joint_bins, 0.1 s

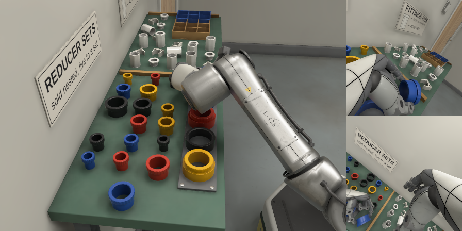R joints 106 51 -60 100 -99 97 -109, 558 -45 314, 0 0 -100, 100 0 0, 104, tips 9 -10 133, 25 112 135, 7 113 135, -11 113 131. L joints 34 30 -24 112 83 -67 37, 568 5 33, -48 -69 -55, -82 57 -1, 31, tips 13 -18 134, 16 -82 135, 7 -49 68, -11 -46 60. Torso joints 651. Camera 631 741 469, 2 -79 -61, -100 -2 0

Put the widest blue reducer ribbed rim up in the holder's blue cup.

128 128 128 128 128 128 128 255 128 128 128 128 128 128 128 128 128 128 128 128 128 128 128 128 128 128 128 74 128 129 128 128 127 128 128 128 128 128 128 128 128
